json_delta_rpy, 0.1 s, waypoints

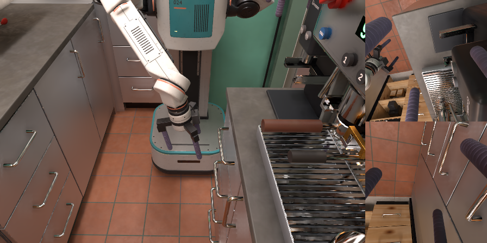R 679 -7 96, 0 21 -98, -87 49 11, 116. L 536 253 504, 0 0 -100, 0 100 0, 116. Camera 1295 -16 749, -75 -1 -67, -2 100 0

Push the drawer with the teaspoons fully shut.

{"done": true}
